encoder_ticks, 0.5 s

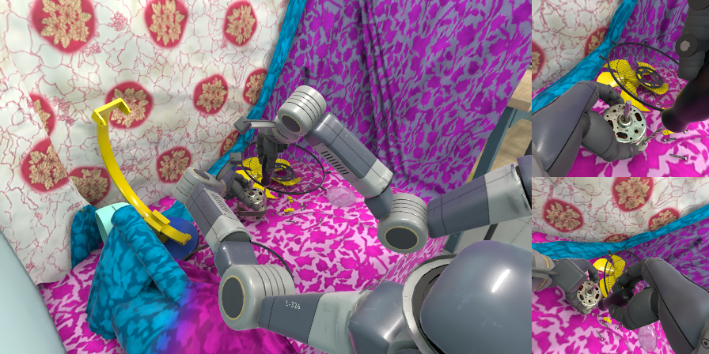R joints -27 56 -2 75 -30 -99 42, 613 -26 193, 12 2 -99, 90 -43 9, 19, tips 16 31 124, 24 64 125, 6 66 125, -10 40 60, -21 40 54. L joints 3 63 -33 28 77 -60 -14, 675 -16 60, -27 -59 -76, -90 43 0, 68, tips 15 -6 125, 23 -88 125, 6 -89 126, -11 -43 56, -22 -42 51. Torso joints 479. Camera 73 441 675, 61 -52 -59, -66 -75 -2
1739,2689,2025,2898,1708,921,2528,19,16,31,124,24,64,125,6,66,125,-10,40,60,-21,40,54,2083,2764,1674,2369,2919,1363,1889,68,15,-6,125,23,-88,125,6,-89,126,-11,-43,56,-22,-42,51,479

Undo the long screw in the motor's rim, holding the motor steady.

1850,2728,2073,2854,2074,984,1973,5,15,40,121,23,61,124,6,59,123,-10,41,57,-22,42,51,2083,2765,1674,2367,2919,1362,1890,53,17,-49,116,22,-67,124,6,-66,121,-11,-43,56,-21,-41,51,479
